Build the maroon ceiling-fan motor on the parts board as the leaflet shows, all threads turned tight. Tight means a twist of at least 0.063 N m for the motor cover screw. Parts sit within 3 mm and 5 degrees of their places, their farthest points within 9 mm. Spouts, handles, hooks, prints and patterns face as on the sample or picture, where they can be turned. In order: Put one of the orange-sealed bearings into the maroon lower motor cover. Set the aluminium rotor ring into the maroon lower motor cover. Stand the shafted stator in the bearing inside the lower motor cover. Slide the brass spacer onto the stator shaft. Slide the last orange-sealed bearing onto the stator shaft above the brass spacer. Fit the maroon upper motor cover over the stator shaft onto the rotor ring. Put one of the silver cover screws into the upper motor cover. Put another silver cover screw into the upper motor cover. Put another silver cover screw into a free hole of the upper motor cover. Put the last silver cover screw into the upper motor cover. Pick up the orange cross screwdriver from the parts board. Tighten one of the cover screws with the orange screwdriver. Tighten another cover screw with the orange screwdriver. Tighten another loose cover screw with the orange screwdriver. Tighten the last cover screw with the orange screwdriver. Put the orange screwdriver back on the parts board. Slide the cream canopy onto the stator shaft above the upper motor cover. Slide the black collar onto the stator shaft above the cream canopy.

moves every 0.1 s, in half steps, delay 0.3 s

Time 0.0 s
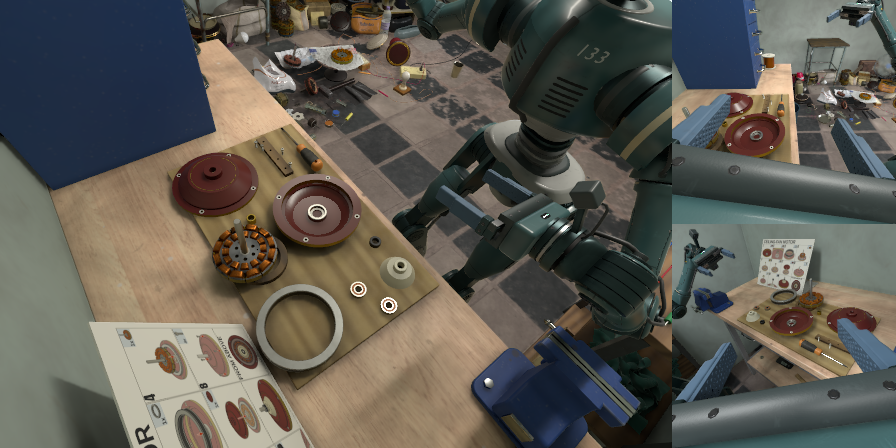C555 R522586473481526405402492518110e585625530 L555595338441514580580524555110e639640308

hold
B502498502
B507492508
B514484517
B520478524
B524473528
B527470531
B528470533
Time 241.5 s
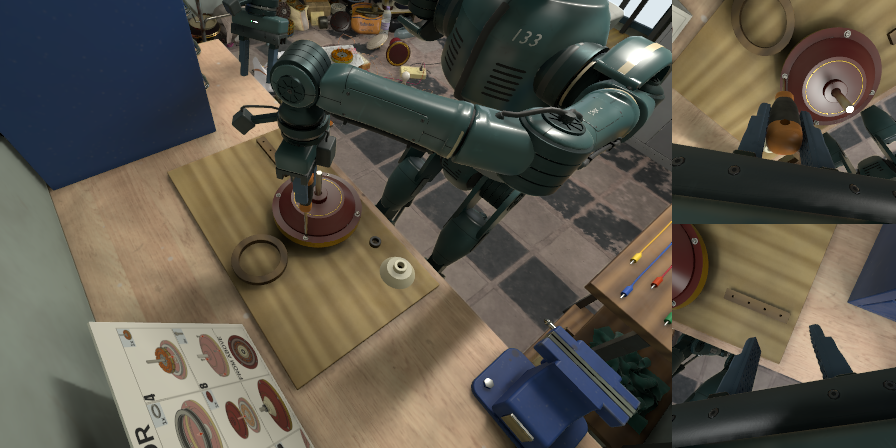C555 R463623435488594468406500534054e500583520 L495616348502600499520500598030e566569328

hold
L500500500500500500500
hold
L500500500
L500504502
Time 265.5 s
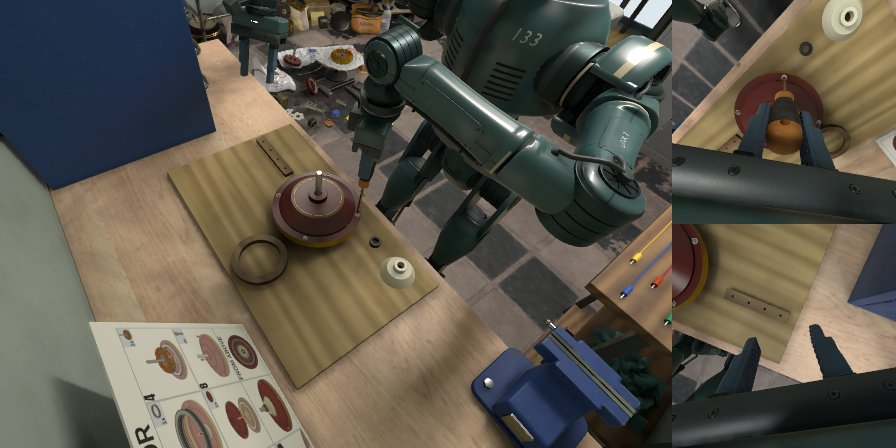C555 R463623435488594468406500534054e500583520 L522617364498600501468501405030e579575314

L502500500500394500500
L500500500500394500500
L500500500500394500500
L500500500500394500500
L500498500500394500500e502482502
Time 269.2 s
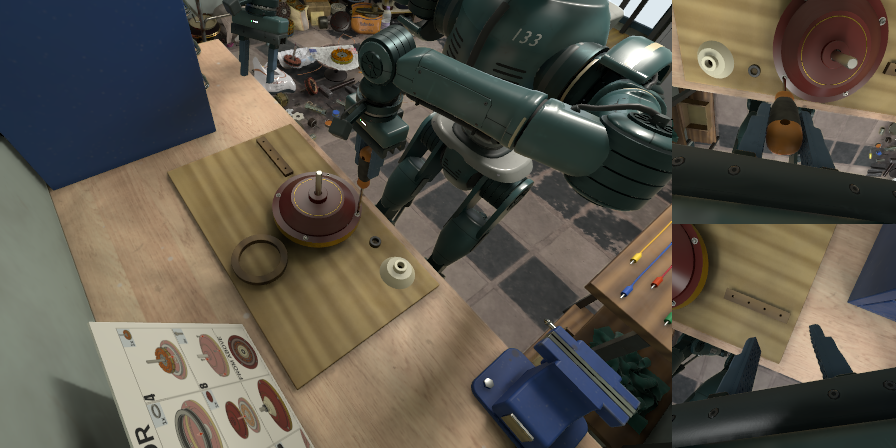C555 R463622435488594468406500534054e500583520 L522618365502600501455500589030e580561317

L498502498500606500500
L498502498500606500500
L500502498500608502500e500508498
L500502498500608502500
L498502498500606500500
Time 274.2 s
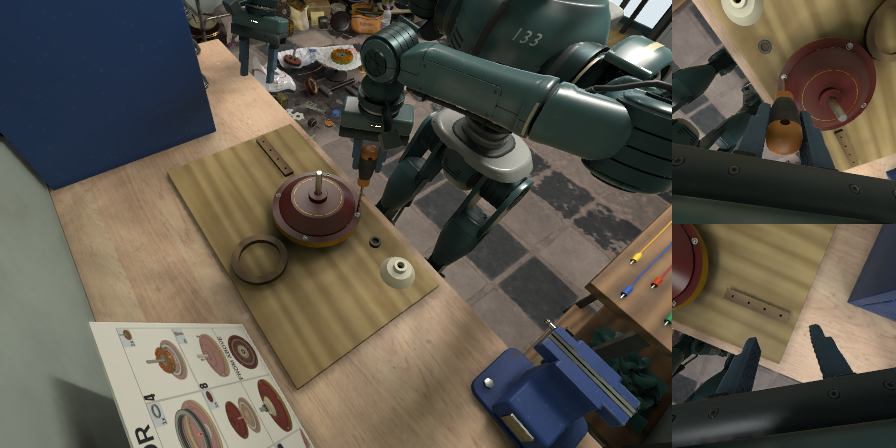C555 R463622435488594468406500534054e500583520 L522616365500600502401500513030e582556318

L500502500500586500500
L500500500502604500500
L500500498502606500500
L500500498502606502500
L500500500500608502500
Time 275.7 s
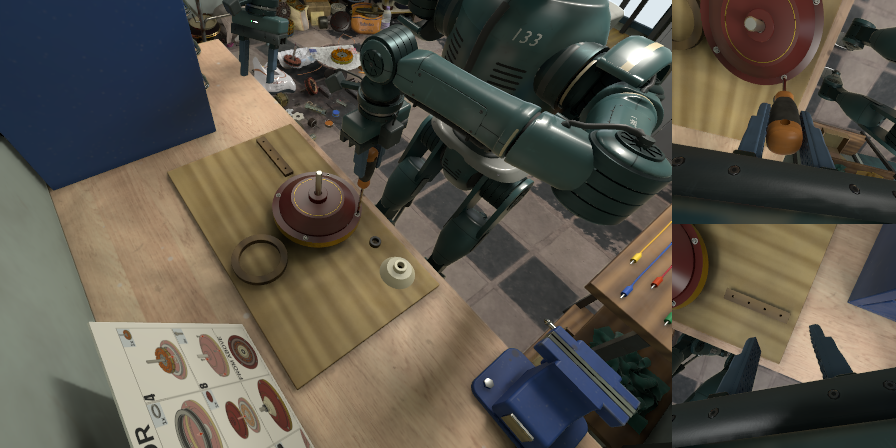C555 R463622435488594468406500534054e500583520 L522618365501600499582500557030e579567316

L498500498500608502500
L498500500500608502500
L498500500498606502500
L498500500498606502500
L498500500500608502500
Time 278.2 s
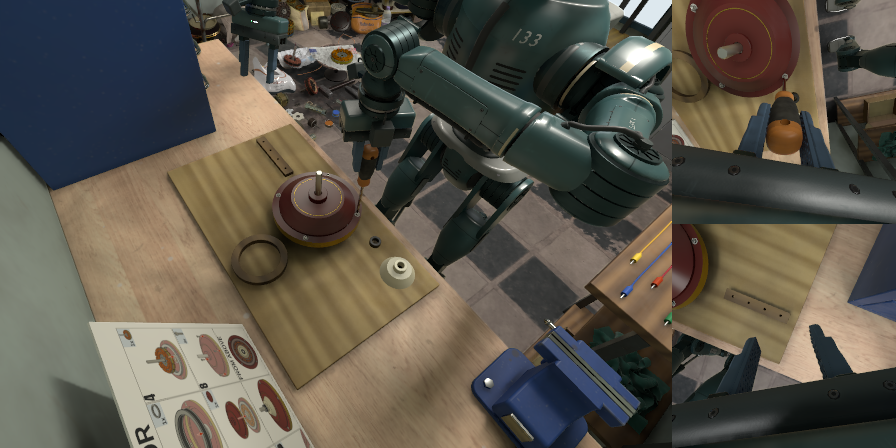C555 R463623435488594468406500534054e500583520 L522617365500600498596501527030e579567316

L500500500500394500500
L500500500500394500500
L500500500500394500500e504480504
L500498500500394500500
L500498502500394500500
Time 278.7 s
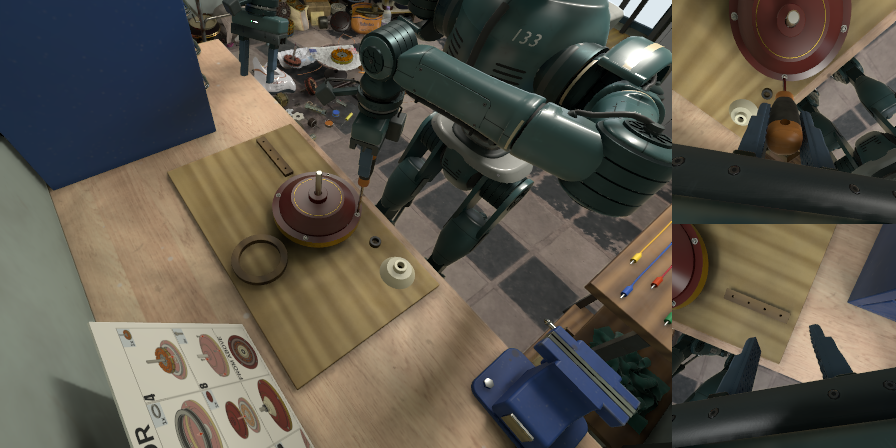C555 R463622435488594468406500534054e500583520 L522616365501600499527500596030e580563317

L500500502500394498500
L500500500498394498500
L500500500498394500500e505476507
L500500500500400500500
L500498500500440500500
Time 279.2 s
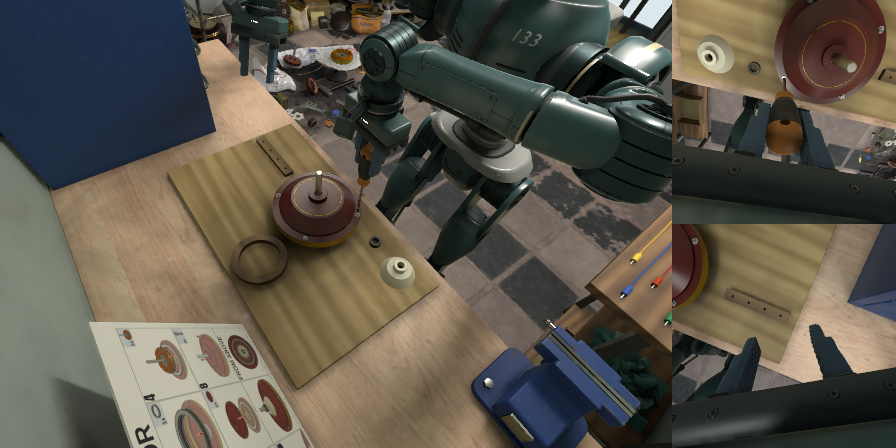C555 R463622435488594468406500534054e500583520 L522616365501600502432500574030e581558318

L500498500500480500500
hold
hold
L500508500500500500500
L502514500500506500500
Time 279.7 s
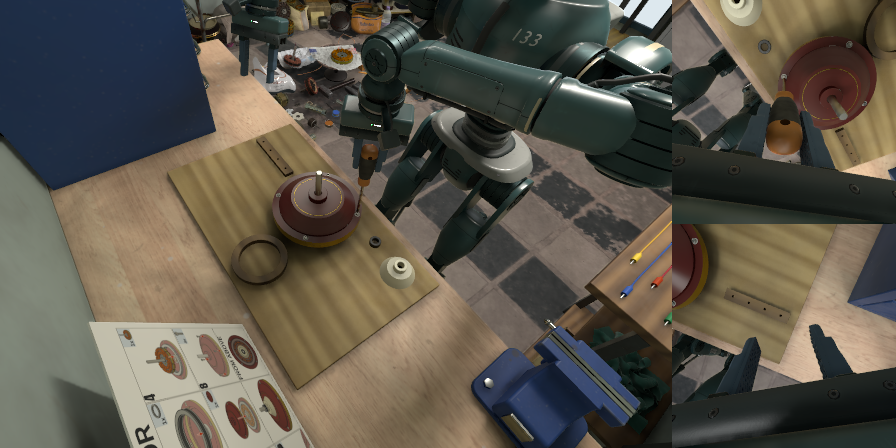C555 R463622435488594468406500534054e500583520 L522616365500600502401500515030e582554319

L502510500500544500500
L500502500500586500500
L500502498500604500500
L500502498502608500500
L500502498502608500500
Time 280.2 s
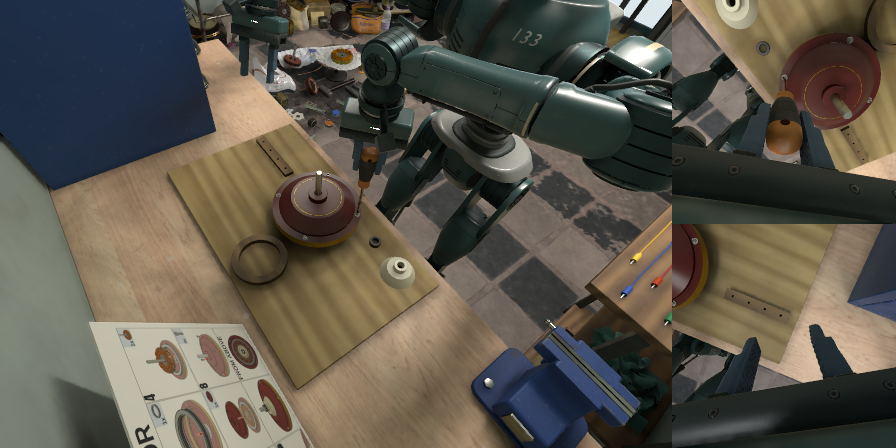C555 R463622435488594468406500534054e500583520 L522618365500600502404500529030e582556318

L500502500500608500500e494512499
L500502500500608500500
L500502500500608500500
L500502498500608500500
L500502498500606500500
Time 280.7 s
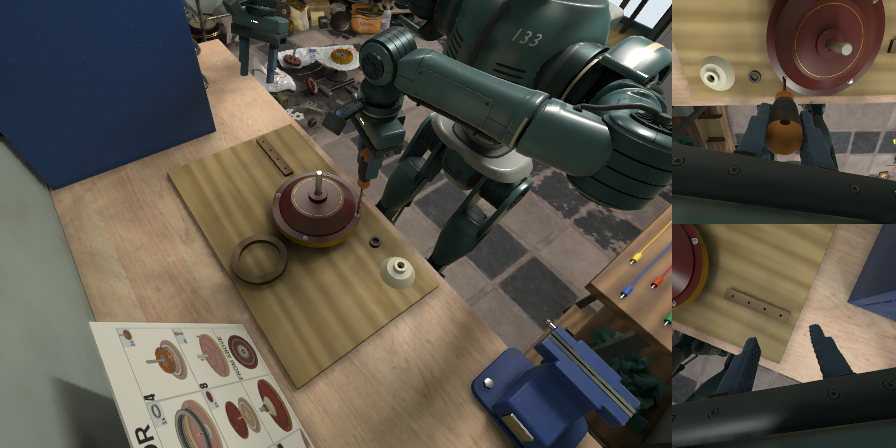C555 R463622435488594468406500534054e500583520 L522618365502600501473500596030e580561317

L500502498500606500500
L500502498500608500500
L500502498500608500500e500508498
L498502498500606500500
L498502500500606500500
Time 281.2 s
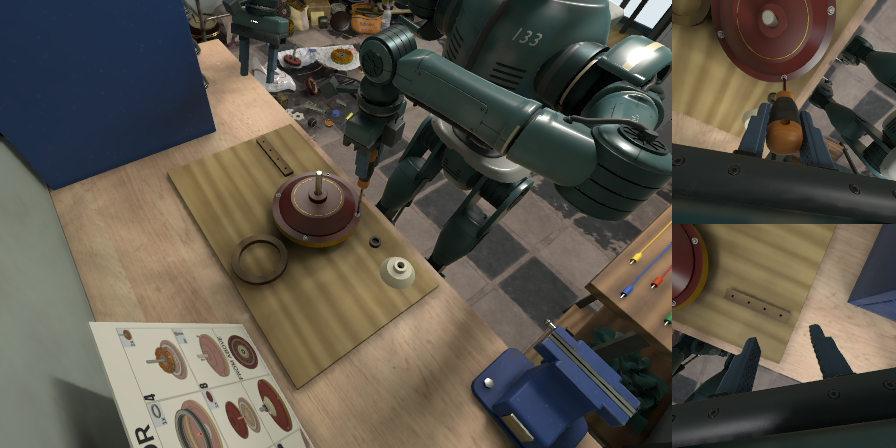C555 R463622435488594468406500534054e500583520 L522618365501600499569500572030e579565316

L498502500500606500500
L500502500500606500500
L500502500500608502500
L500502500500608500500
L498502500500608500500e500508498
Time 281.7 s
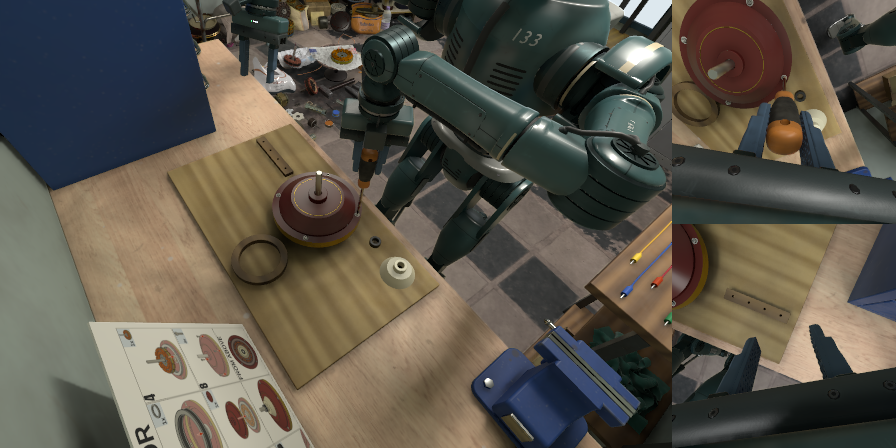C555 R463622435488594468406500534054e500583520 L522618365500600498598500479030e579569316

L498502500500606500500
L500502500500602500500
L500502500500576502500
L500502500500550500500
L498502500500538500500
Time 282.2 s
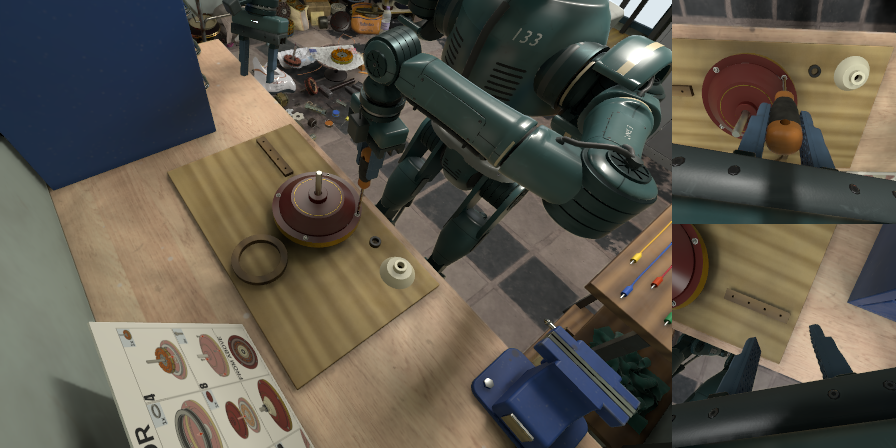C555 R463622435488594468406500534054e500583520 L522618365498600500532500405030e579572315

L498502500500534500500
L500502500500534500500
L500502500500532502500
L500500500500520502500
L498498500500504500500
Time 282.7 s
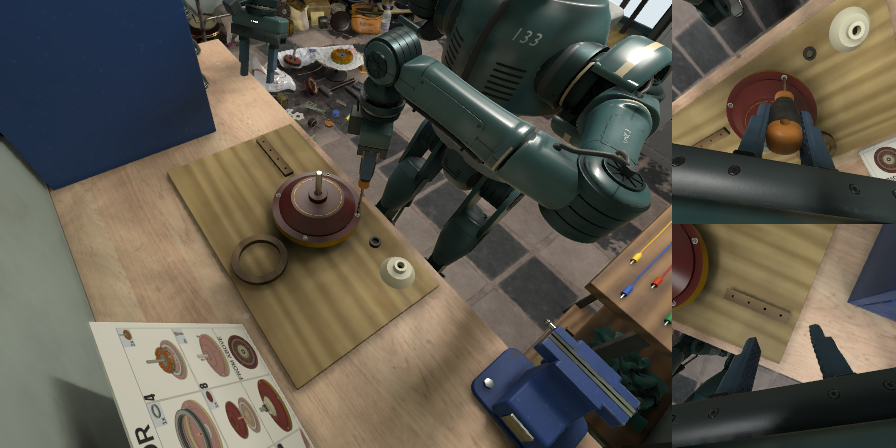C555 R463622435488594468406500534054e500583520 L522618365498600501480500402030e579574315

L498496500
L500494500500496502500
L500494500500496502500
L500496500500488500500
L500498500500452500500e500484504
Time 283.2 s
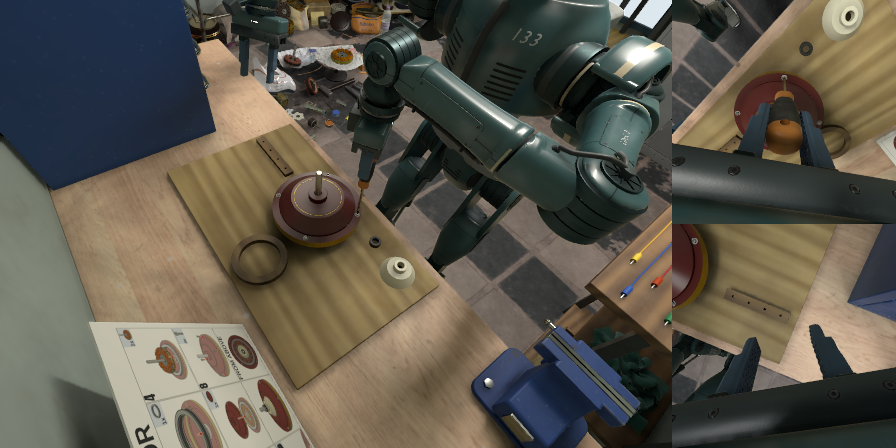C555 R463623435488594468406500534054e500583520 L522618365499600501466500406030e579574315

L500498500500414500500
L500498500500398500500
L500500498500394500500
L500500498500394500500
L500500500500394500500
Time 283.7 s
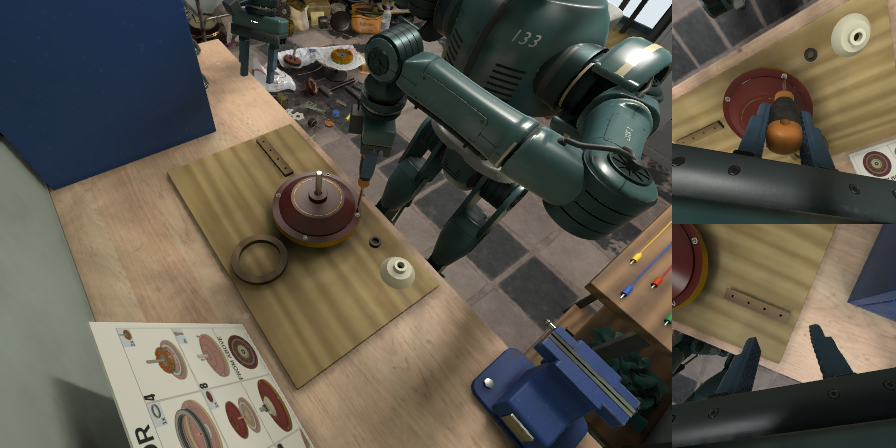C555 R463623435488594468406500534054e500583520 L522617365497600500502500400030e579572315

L500500500500394500500
L500500500500400500500
L500498500500424500500e500484504
L502500500500450500500
L502500500500462500500
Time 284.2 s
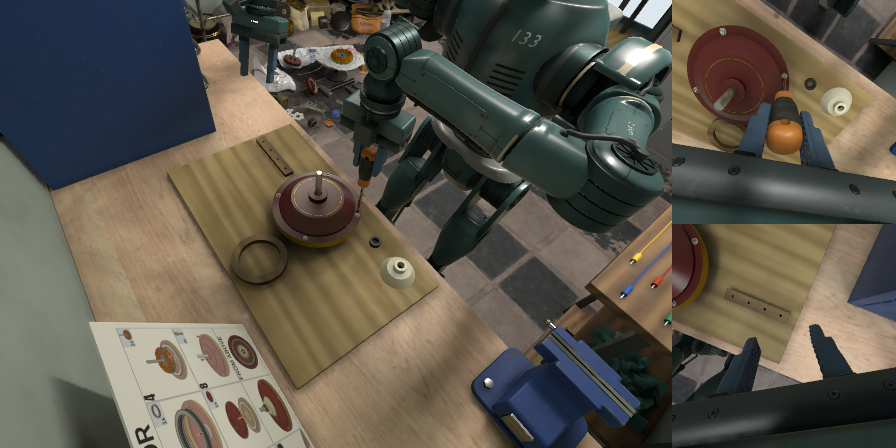C555 R463622435488594468406500534054e500583520 L522617364499600498586500449030e579569315

L500500500500466500500
L500498500500466500500
L500500500500460500500
L500500500500434500500
L500500500500408500500
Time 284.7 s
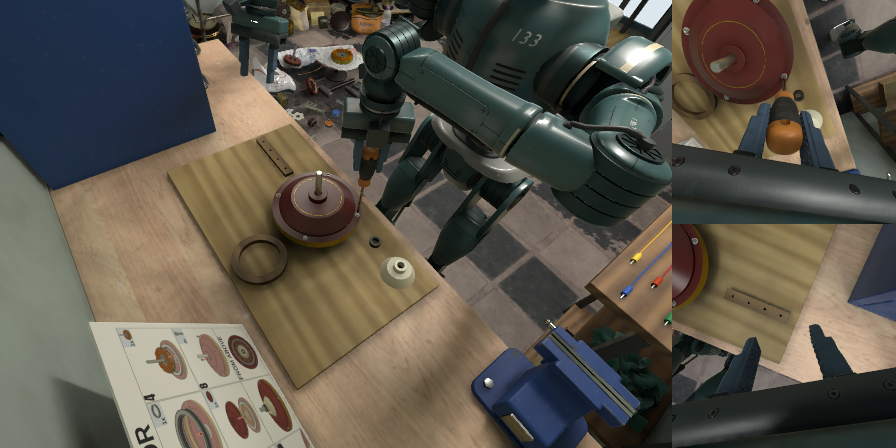C555 R463623435488594468406500534054e500583520 L522617364500600498600500499030e579567316

L500500500500396500500
L500498500500394500500e502482504
L500498500500394500500
L502500502500394500500
L502500500498394500500
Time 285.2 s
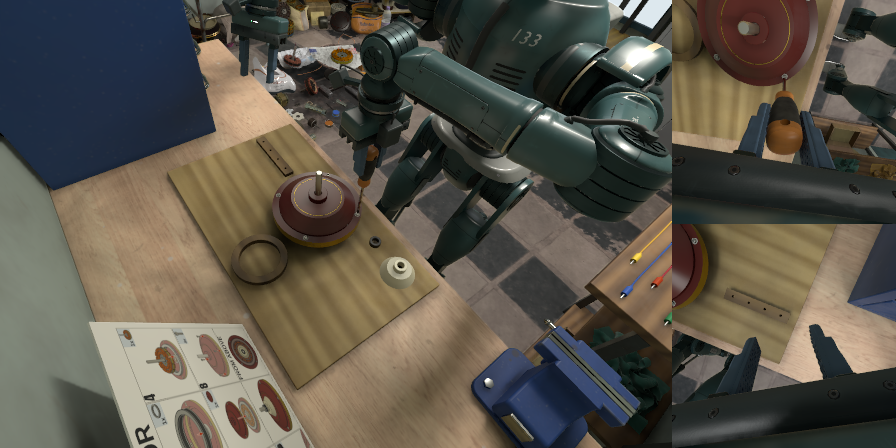C555 R463622435488594468406500534054e500583520 L522617364501600499577500564030e579565316

L500500500498394500500
L500500502500394500500e506478505
L500500502500394500500
L500498500500394500500
L500500500500394500500
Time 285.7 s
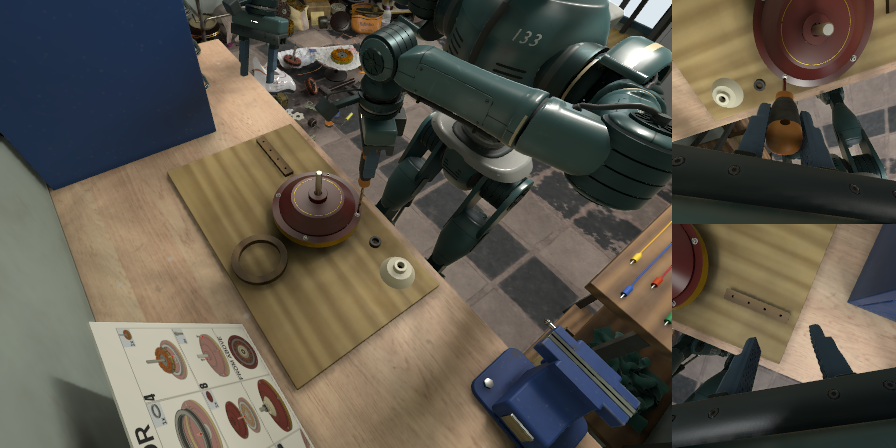C555 R463622435488594468406500534054e500583520 L522617365502600500486500599030e580561317

L500500500500394500500
L500500500500402500500
L500498500500440500500
L500498500500480500500
hold
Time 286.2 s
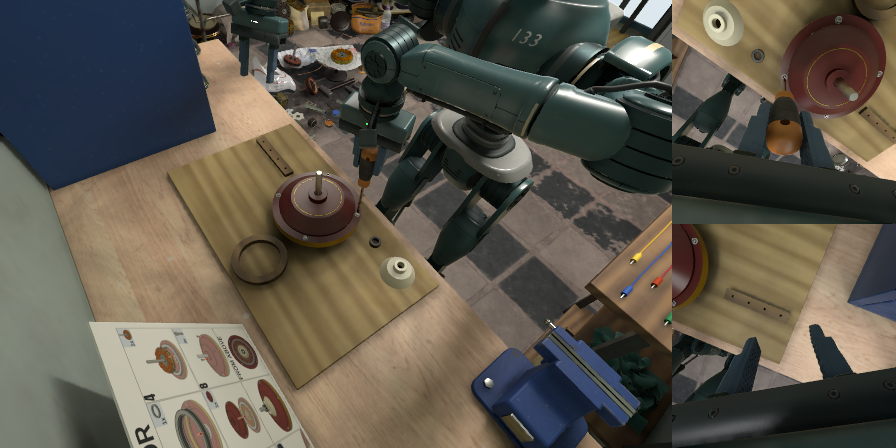C555 R463622435488594468406500534054e500583520 L522617365500600502408500540030e582555318

hold
L498506500500500500500
L498510500500506500500
L500508500500546500500
L500504500500586500500e494514497
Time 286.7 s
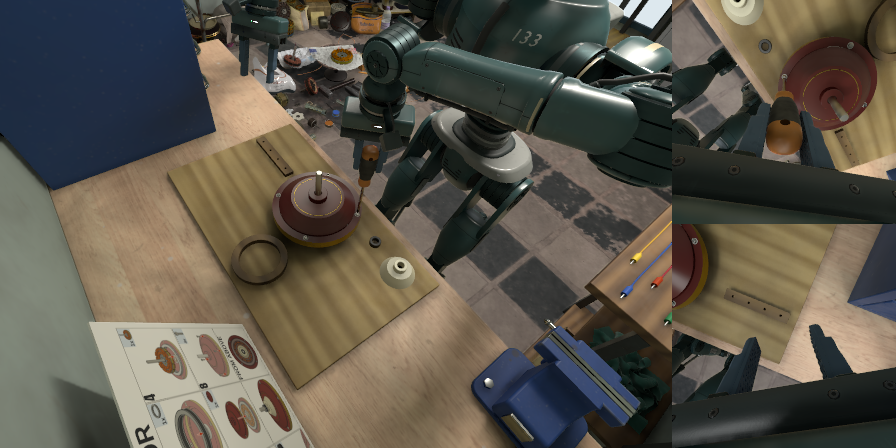C555 R463622435488594468406500534054e500583520 L522617365500600502401499514030e582554319

L500502500500604500500
L500502500500608500500
L500502498500606500500
L500502498500606500500
L500502498500608500500
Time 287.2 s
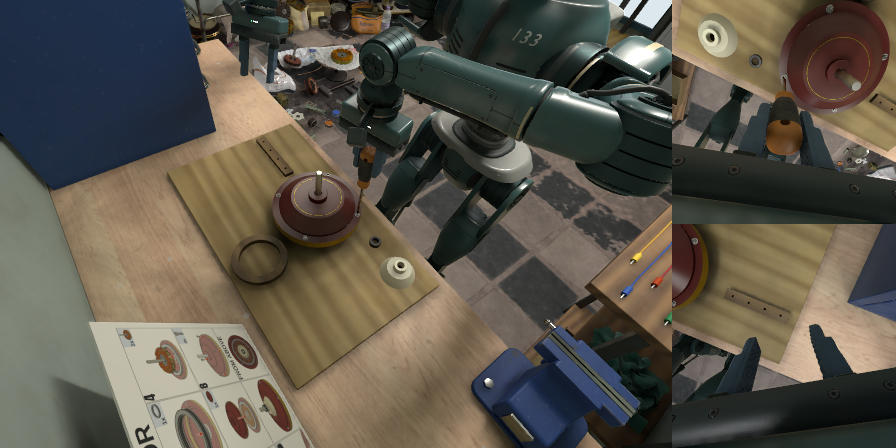C555 R463622435488594468406500534054e500583520 L522618365501600501429500571030e581557318

L500502498500608500500e498510498
L500502498500608500500
L500502498500606500500
L500502498500606500500
L500502498500608500500
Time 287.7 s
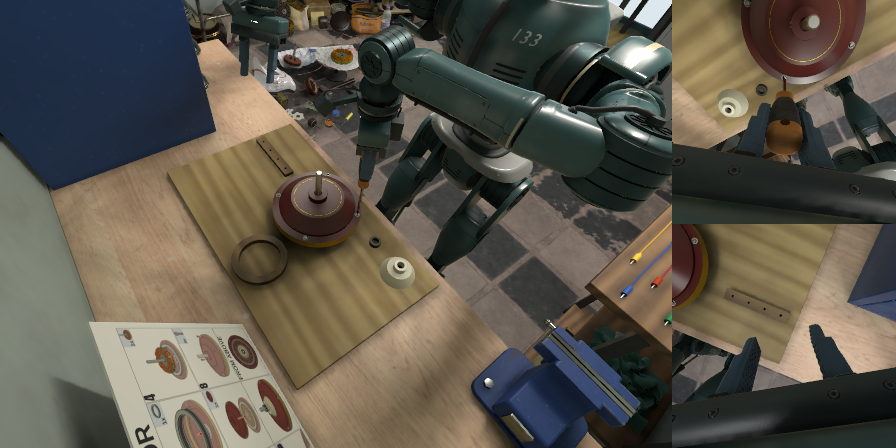C555 R463623435488594468406500534054e500583520 L522618365502600499524500597030e580562317

L498502498500608500500
L498502498500606500500
L498502498500606500500e500508498
L500502498500608502500
L500502500500608502500
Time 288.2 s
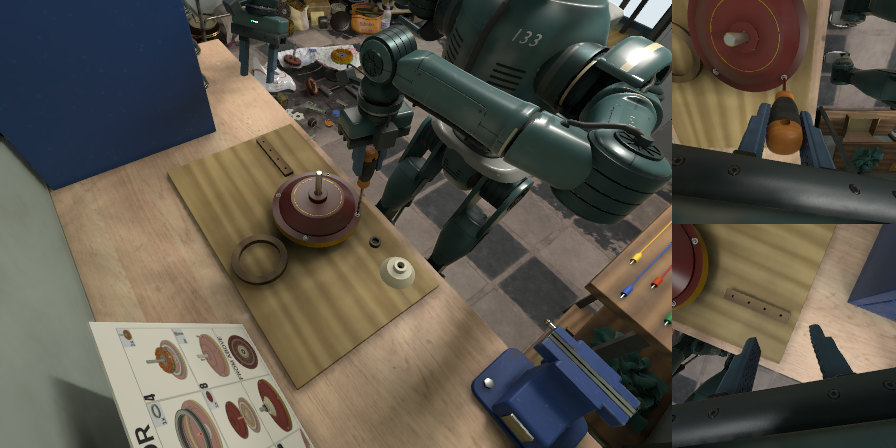C555 R463622435488594468406500534054e500583520 L522618365501600498596500529030e579566316

L498502500498606500500
L498502500498606500500
L498502500500608502500
L498502498500608502500e502508496
L498502500500602502500
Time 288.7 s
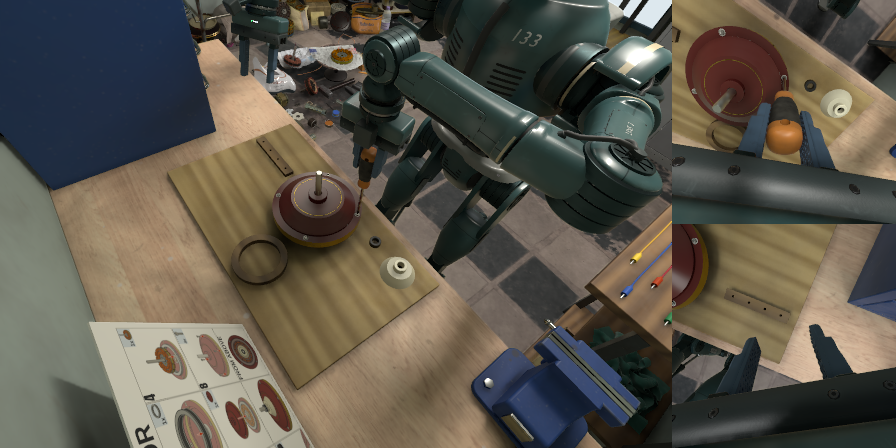C555 R463622435488594468406500534054e500583520 L522618365499600498575500434030e579570315

L498502500500576502500
L498502500500550502500
L498502500500538502500
L498502500500536502500
L498502500500536502500
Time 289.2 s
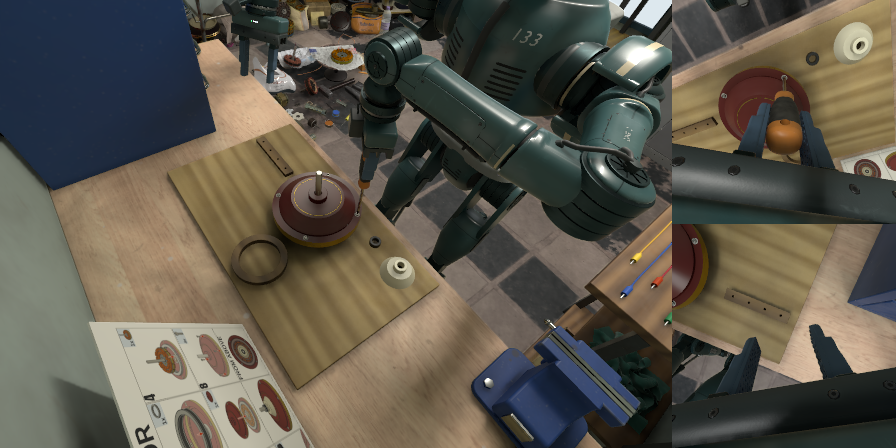C555 R463622435488594468406500534054e500583520 L522618365498600500497500400030e579573315

L498500500500532502500
L498496500500514500500
L498490500500490500500
L500490500498454502500
L500496500498422502500
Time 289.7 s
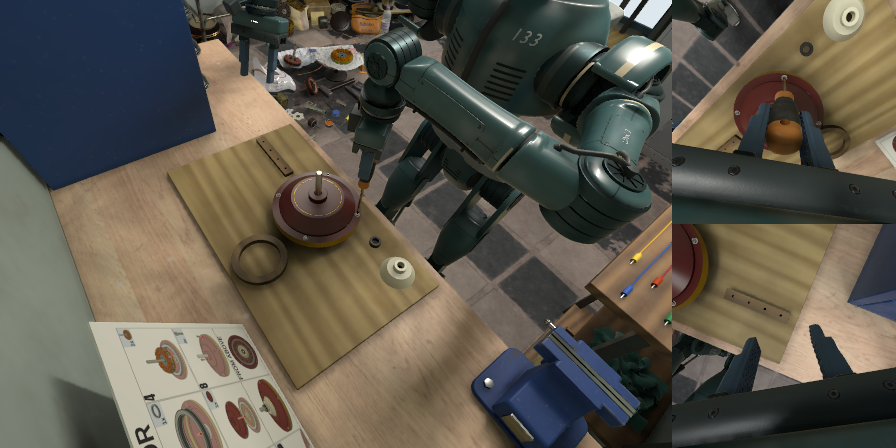C555 R463622435488594468406500534054e500583520 L522618365498600501466500406030e579574315

L500500500500406500500e502484502
L500500500500404500500
L500500500500404500500
L502500500500404500500
L500500500500404500500
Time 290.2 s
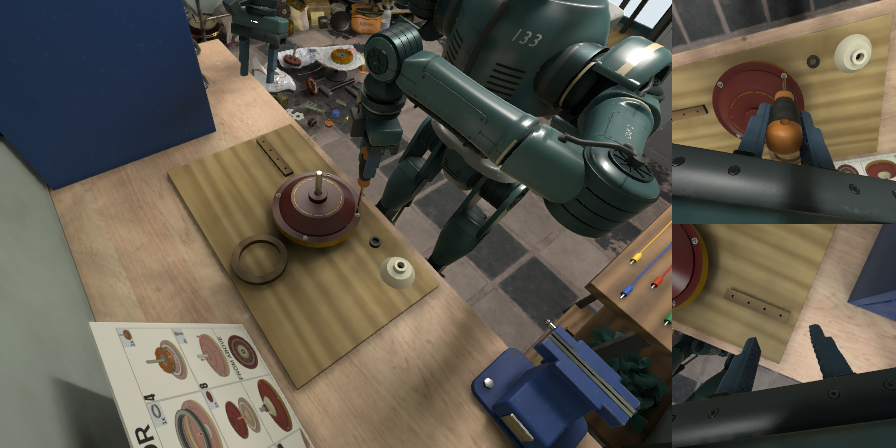C555 R463623435488594468406500534054e500583520 L522617364498600499526500404030e579571315

L500500500500404500500
L500500500500404500500e502484502
L500498500500404500500
L502498500500404500500
L502500500500404500500
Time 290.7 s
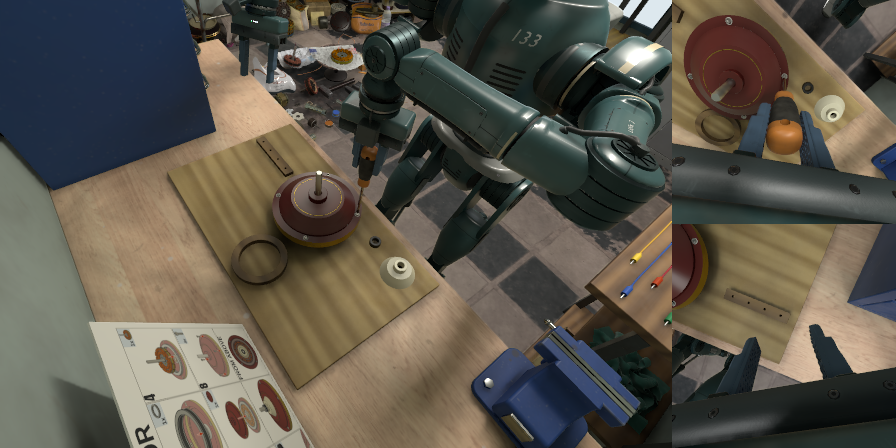C555 R463622435488594468406500534054e500583520 L522617365499600498593500463030e579569316

L500500500500404500500
L500500500498404500500
L500500500498404500500e504484502
L500500500500404502500
L500498500500404500500
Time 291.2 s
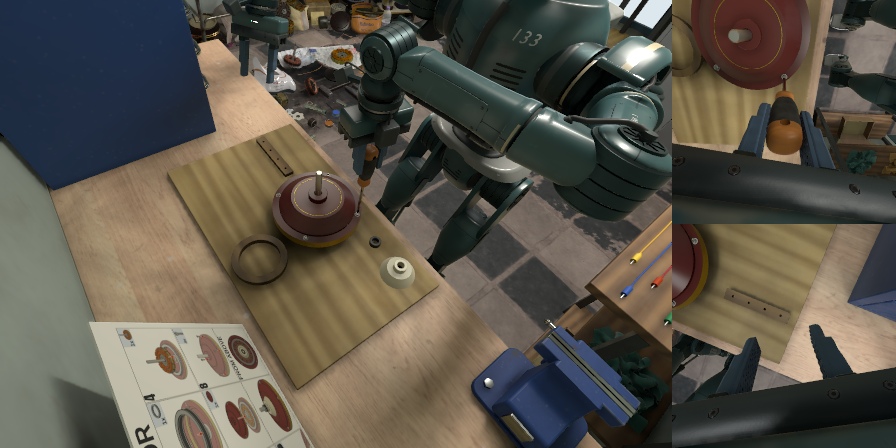C555 R463622435488594468406500534054e500583520 L522617365501600498586500552030e579565316

L502498500500410500500
L500500500500446500500
L500500500500482500500
hold
hold
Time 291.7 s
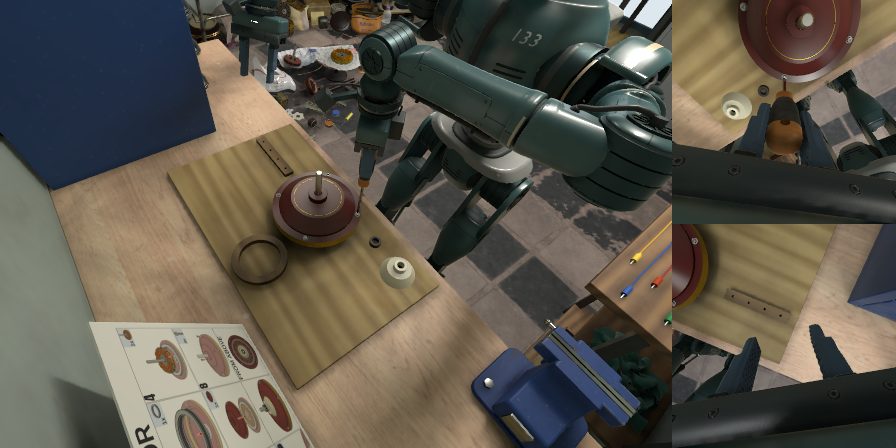C555 R463622435488594468406500534054e500583520 L522617365502600500517500599030e580562317

L500506500
L500512500500506500500
L502510500500542500500e498504500
L500504500500580500500e498506500
L500504500500596500500
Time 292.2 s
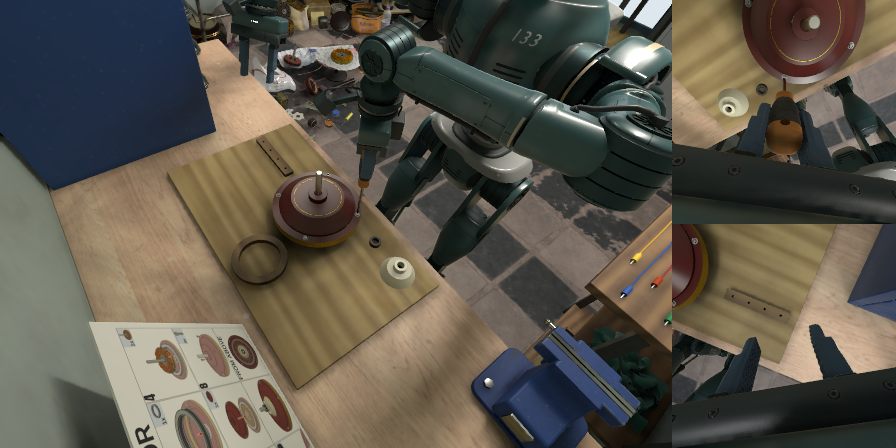C555 R463622435488594468406500534054e500583520 L522618365502600500514500599030e580562317

L500504500500598500500
L500504498500598500500
L500504498500600500500
L498504498500600500500
L498504498500598500500
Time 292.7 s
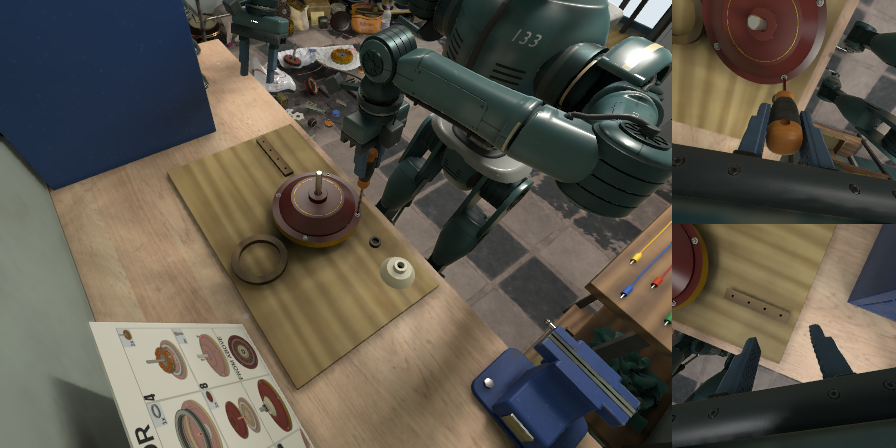C555 R463622435488594468406500534054e500583520 L522618365501600498579501561030e579564317

L498504498500598500500e500506498
L498504500500600500500
L500504500500600500500
L500504500500596500500
L500504500500572500500
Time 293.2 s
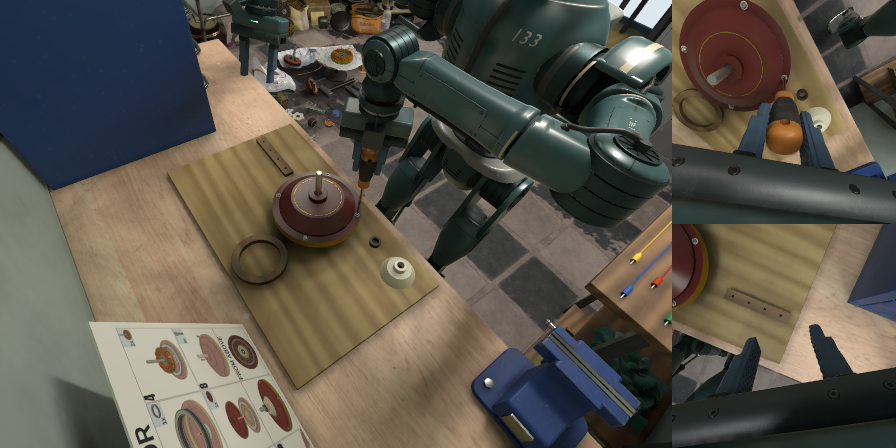C555 R463622435488594468406500534054e500583520 L522618365499600498596500472030e579567316

L498504500500546500500
L498504500500536500500
L500500500500498500500
hold
hold
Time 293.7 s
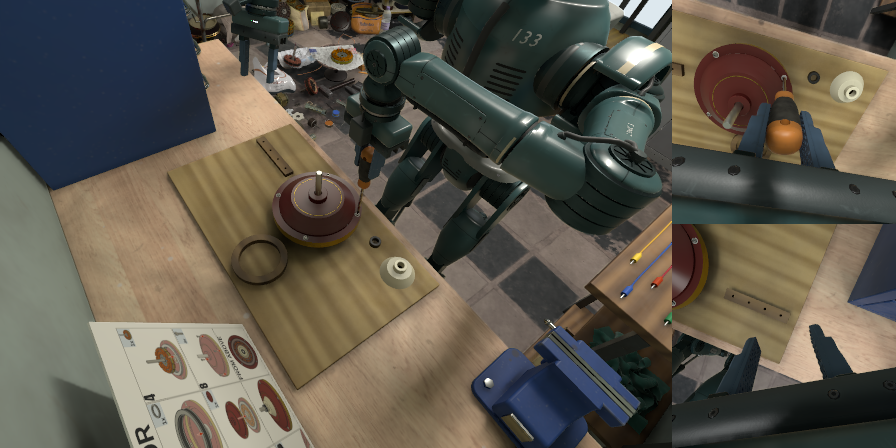C555 R463622435488594468406500534054e500583520 L522618365499600499557500418030e579570315

hold
hold
L500500500500512500500
L500500500500526500500
L500500500500526500500
L500500500500522500500
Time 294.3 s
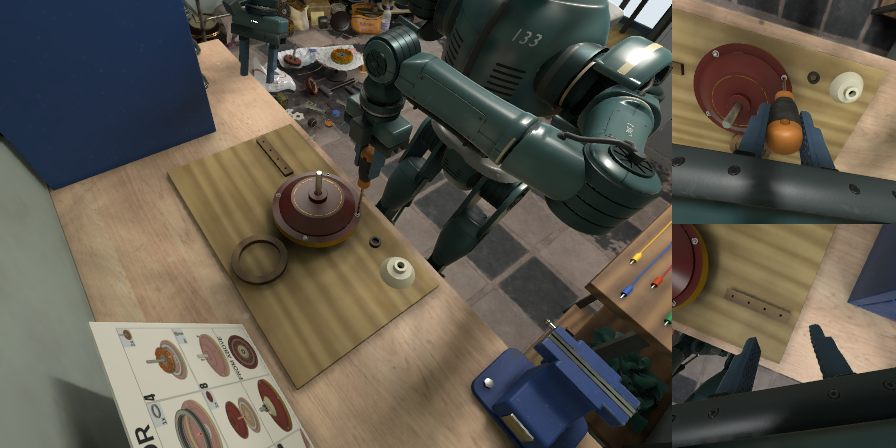C555 R463622435488594468406500534054e500583520 L522618365498600499561500421030e579570315

L500500500500522500500
L500500500500520500500
L500500500500514500500
hold
hold
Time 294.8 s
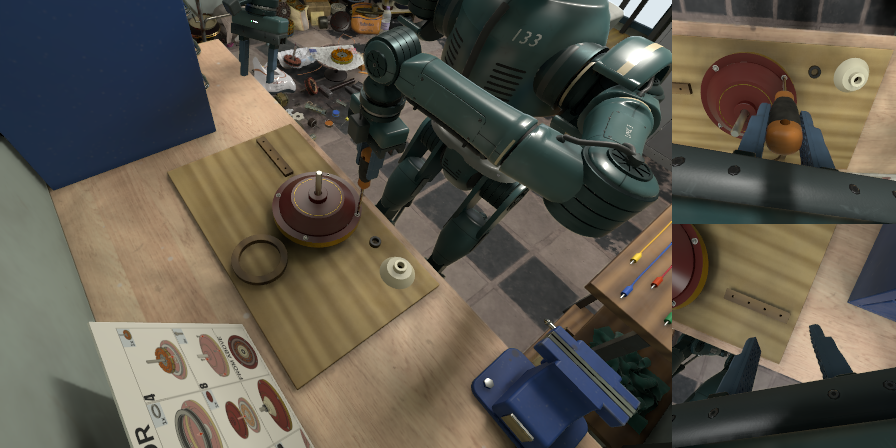C555 R463622435488594468406500534054e500583520 L522618365498600499542500409030e579571315

L500494500
R500498500 L500484500500498500500
R502486496496492500500 L504476496504488504500
R507474491492484499500 L509474493509474509500
R516464475490478497500 L509468493515458513500
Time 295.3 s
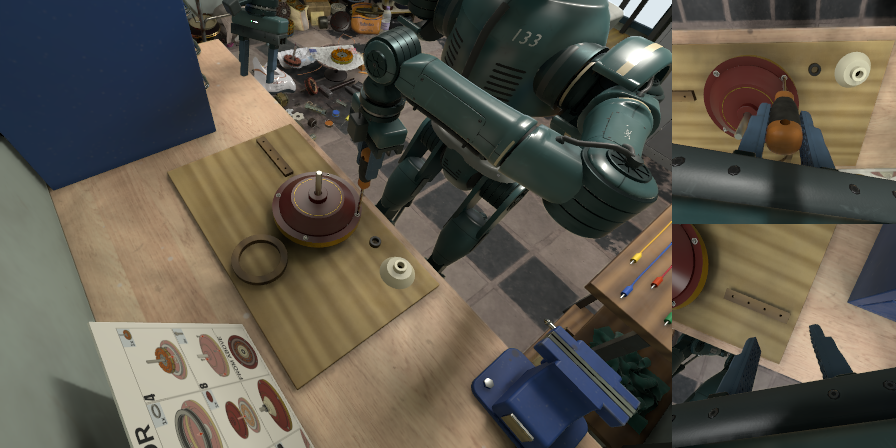C555 R463623435488594468406500534054e500583520 L522618365498600499537500407030e579571315

R526458460486470497500 L505462494521446516500
R528464457484466496500 L498462500525442516500
R526474460484466496500 L491466507527442513500e534492483
R526482460484466494500 L483470514531442511500
R528482459484466494500 L476472520533444509500
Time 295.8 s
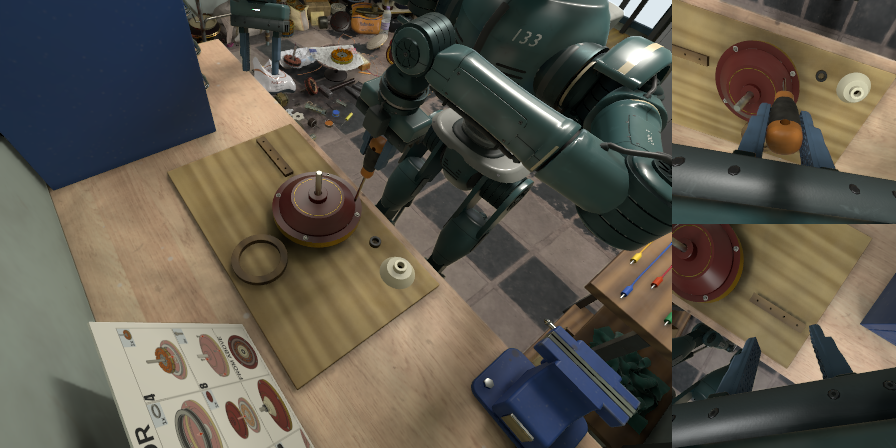C555 R467614428498590457401505514054e499582518 L524609363485598510566517427030e587570310

R533484453484466496500 L472476521533444507500
R535484449482468496500 L469480525536446505500
R535482447482468494500 L469484527540448504500
R535484447484466494500 L467486525542448502500
R537486447484466496500 L470490523544450500500
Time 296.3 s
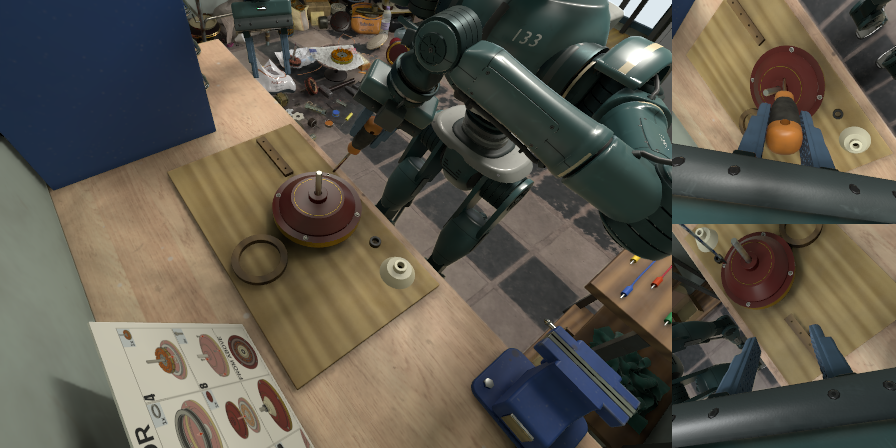C555 R475609416518583447402508481054e494583513 L518601368466591526590539480030e592570307

R537484447484466496500e480504458 L472494523544452500500
R535484451484466496500e480502454 L476496520546454498500
R533486455484468496500 L480500516549458495500
R530486461484468494500 L487502511551460493500
R528486465484468494500 L493504505551462495500
